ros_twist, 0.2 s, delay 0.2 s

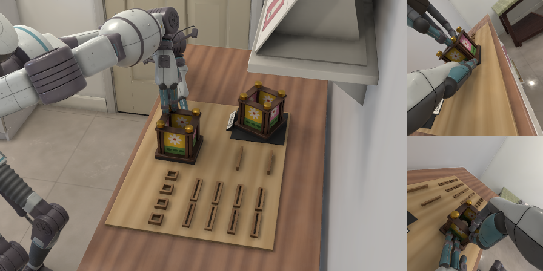R 586 286 138, 2 -1 -100, 49 -87 2, 6, tips 23 43 152, 32 63 153, 9 75 154. L 550 409 0, 18 4 -98, -62 78 -8, 36, tips 73 -127 92, 38 -178 119, 7 -190 125. Base. Camera 1351 -858 1114, -39 68 -62, 87 49 0

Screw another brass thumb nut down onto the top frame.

right_twist: {linear: {x: -0.002, y: 0.000, z: 0.000}, angular: {x: 0.00, y: -0.02, z: -0.72}}
right_gripper: {position: 0.000}
right_thumb: {thumb_x: 0.000, thumb_y: 0.000, thumb_z: 0.000}
right_index: {index_x: 0.001, index_y: -0.005, index_z: 0.001}
right_middle: {middle_x: -0.002, middle_y: -0.005, middle_z: 0.000}
left_twist: {linear: {x: 0.000, y: 0.000, z: 0.000}, angular: {x: 0.00, y: 0.00, z: 0.00}}
left_gripper: {position: 0.021}
left_thumb: {thumb_x: 0.000, thumb_y: 0.000, thumb_z: 0.000}
left_index: {index_x: 0.000, index_y: 0.000, index_z: 0.000}
left_middle: {middle_x: 0.000, middle_y: 0.000, middle_z: 0.000}
cmd_vel: {linear: {x: 0.000, y: 0.000}, angular: {z: 0.00}}
